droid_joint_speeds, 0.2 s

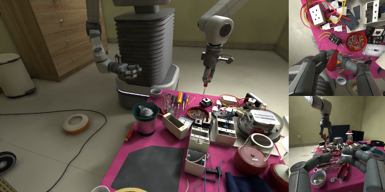R joints 16 21 -35 105 108 -43 -12, 439 88 446, 17 98 0, 98 -17 0, 21, tips 0 -20 129, 12 18 130, -12 19 130. L joints 28 92 -51 133 56 -56 -142, 397 415 421, -11 0 -99, 96 -26 -10, 3, tips 0 8 143, 12 -13 145, -12 -11 146. Torso joints 10. Camera 1080 348 750, -79 -29 -55, -32 95 -4

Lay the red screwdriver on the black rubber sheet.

[0.00, 0.00, 0.00, 0.00, 0.00, 0.00, 0.00, 0.83, 0.000, 0.000, 0.000, 0.000, 0.000, 0.000, 0.000, 0.000, 0.000, -0.01, -0.04, 0.01, 0.02, -0.10, -0.10, -0.46, 1.00, 0.000, 0.000, 0.000, 0.000, 0.000, 0.000, 0.000, 0.000, 0.000, 0.000]
